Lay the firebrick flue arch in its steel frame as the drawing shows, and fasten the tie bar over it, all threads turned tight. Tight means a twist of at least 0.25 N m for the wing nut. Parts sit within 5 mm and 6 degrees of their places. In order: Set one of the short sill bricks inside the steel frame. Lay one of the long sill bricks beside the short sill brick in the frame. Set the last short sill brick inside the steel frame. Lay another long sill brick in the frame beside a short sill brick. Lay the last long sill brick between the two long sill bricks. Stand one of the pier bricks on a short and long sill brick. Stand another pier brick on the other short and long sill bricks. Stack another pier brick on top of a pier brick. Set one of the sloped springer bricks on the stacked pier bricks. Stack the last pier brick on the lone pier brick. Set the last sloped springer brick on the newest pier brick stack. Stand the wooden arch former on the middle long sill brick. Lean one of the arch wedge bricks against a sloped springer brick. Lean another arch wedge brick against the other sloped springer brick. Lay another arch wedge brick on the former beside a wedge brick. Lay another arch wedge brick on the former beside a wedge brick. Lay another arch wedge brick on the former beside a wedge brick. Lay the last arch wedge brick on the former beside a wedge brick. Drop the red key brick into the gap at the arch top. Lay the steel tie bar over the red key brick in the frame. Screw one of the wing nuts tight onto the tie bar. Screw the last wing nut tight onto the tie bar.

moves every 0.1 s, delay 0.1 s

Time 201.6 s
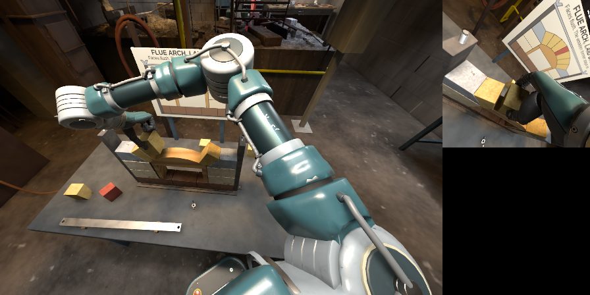C548 R436593343525597497511500599050t514514624i524579625m506580625r490542556l478542551e504528327

R498508499499501498500
R497510499
R499509499500501499500
R500507498
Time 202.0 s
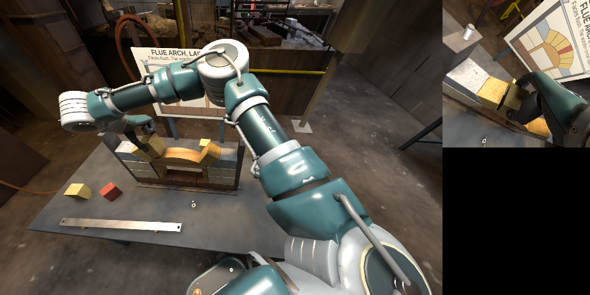C548 R436597344526596496512501599050t514514624i524579625m506580625r490542556l478542551e502530327

R500506498
R499504498
R500503499
hold
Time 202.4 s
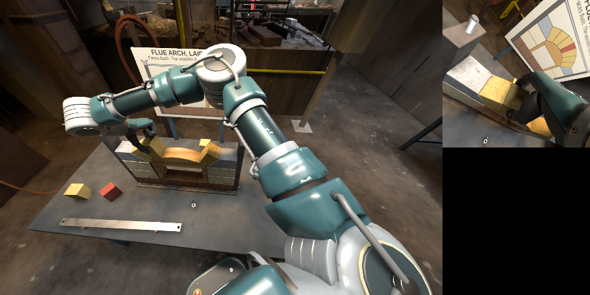C548 R436600344527596496512501599050t514514624i524579625m506580625r490542556l478542551e501532327

R500501499
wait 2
Rt502522497i499489499m499490498
Rt500501500i500500501m500499500
Rt500499500i500501500m500501500
Rt500499500i500502500m500502500
R499500498t500499500i500502500m500502500
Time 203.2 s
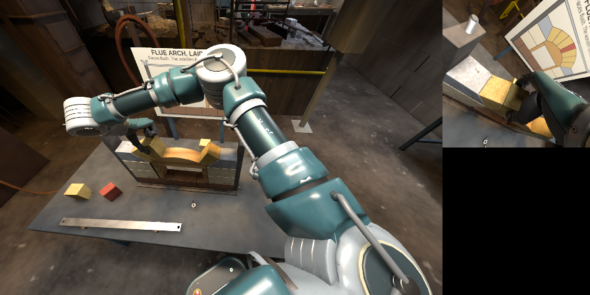C548 R436600344527596496512500599055t514511624i524581626m506581625r490542556l478542551e501533327

Rt500498500i500503500m500503500
Rt501492500i500508500m500508500r500500503l500499503
R499496498t501489500i500512500m500512500r500499504
R500487498500498500500t501489500i500512500m500512500r500497505l501498506
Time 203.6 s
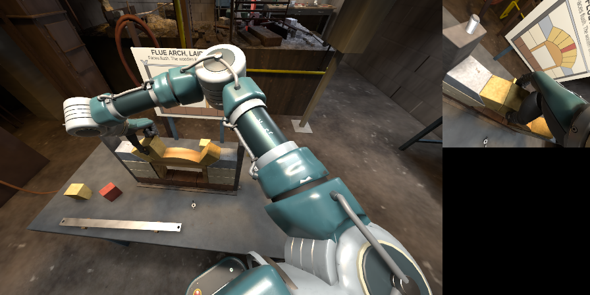C548 R435600344527596496512501599061t514508625i524585626m506585625r490542557l478541551e501533327

R501476498500496500500t500494500i500506500m500506500r500499505l500499504
R506464499500492500500i500501500m500501500r500500504l500500503e514478499
R515458500500488499500r500501503l500500502
R532463502501482499500t500501500r500500502
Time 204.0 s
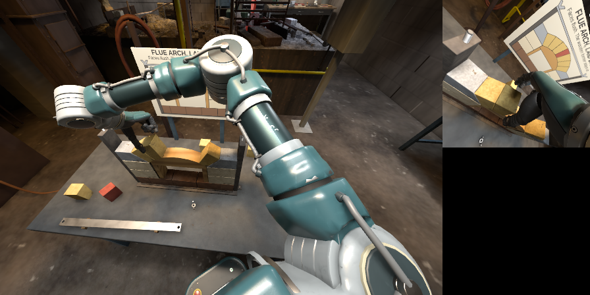C548 R437588344527596498503501600082t515498625i524595626m506595626r490541563l478540557e508524327

R548475505500478498500r500500502l501500501
R559490508500476498500l501500501e577495510
R562502510500475498500r500500501e582504505
R561510512501475498500e585514500
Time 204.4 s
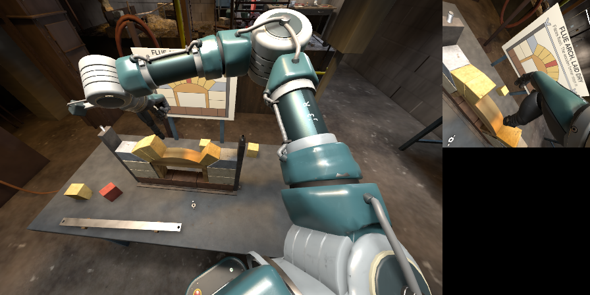C548 R455580347528596506476501597081t515499625i524595626m506595626r490541565l479540559e530520330

R559512513501475499500e585522492
R558516515500475498500e585527484
R558518516501476498500e581534476
R557521517501476499500e574537468
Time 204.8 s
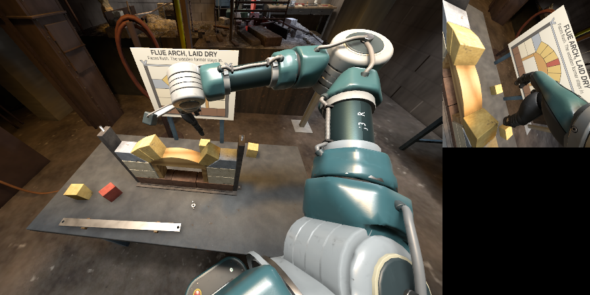C548 R480585353526595516442502581081t515499625i524595626m506595626r490541566l479540559e566528326

R556525518501477499500e566537462
R554529520501478499500
R551532521501478499500
R548536521502479499500
